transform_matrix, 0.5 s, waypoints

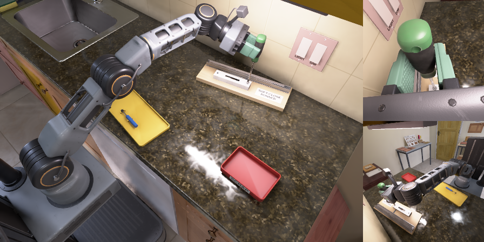R 715 -249 188, 28 -91 -32, -96 -29 -1, 30. Base. Camera 91 -520 686, 42 42 -80, 67 -74 -3
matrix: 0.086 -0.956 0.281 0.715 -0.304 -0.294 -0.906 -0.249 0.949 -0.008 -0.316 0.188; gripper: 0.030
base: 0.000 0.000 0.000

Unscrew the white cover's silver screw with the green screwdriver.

matrix: 0.198 -0.756 0.624 0.713 -0.236 -0.655 -0.718 -0.251 0.951 -0.005 -0.308 0.181; gripper: 0.000
